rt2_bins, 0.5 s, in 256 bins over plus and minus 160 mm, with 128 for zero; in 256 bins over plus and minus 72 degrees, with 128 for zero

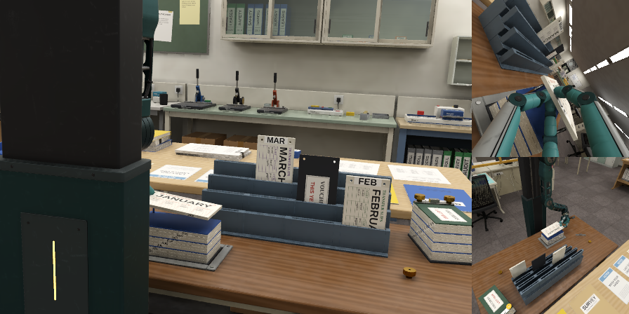R 262 29 123, 42 -91 -1, -80 -38 47, 1, tips 0 -6 151, 13 7 153, -5 3 151. Base. Camera -815 -430 461, 96 21 -19, 23 -97 4

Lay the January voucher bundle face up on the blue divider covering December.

0 128 129 121 133 127 128 219 128 128 128 128 128 128 128 128 128 128 128 128
